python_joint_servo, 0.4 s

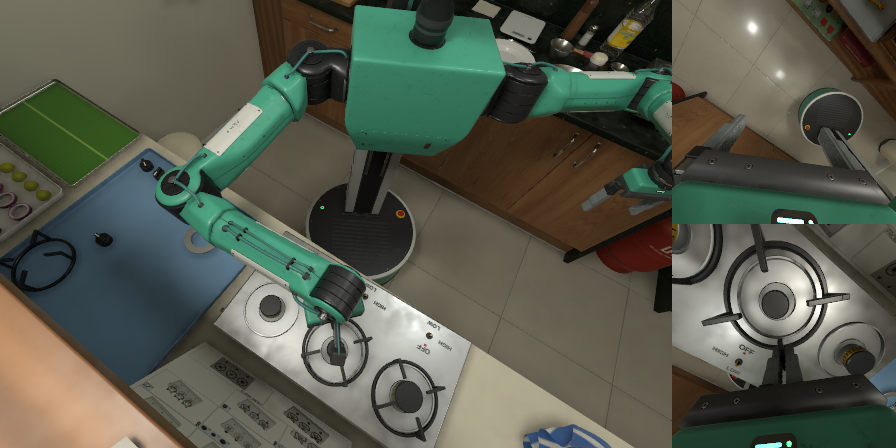R joints 79 36 -75 99 82 -100 45, 598 -158 140, 0 -1 -100, 28 -96 1, 6. L joints 103 105 -81 130 -79 108 -154, 312 505 245, 0 0 -100, 0 -100 0, 110. Torso joints 610. Base. Camera 726 -186 833, -46 4 -89, -6 100 7
right.servo_j([1.375, 0.623, -1.305, 1.723, 1.426, -1.748, 0.777])
right.gripper.move(0.006)
left.servo_j([1.793, 1.833, -1.413, 2.266, -1.372, 1.891, -2.681])
left.gripper.move(0.110)
torso.move(0.610)
base.move(0.000, 0.000, 0.000)

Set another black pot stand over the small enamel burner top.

right.servo_j([1.343, 0.628, -1.318, 1.727, 1.391, -1.716, 0.766])
right.gripper.move(0.000)
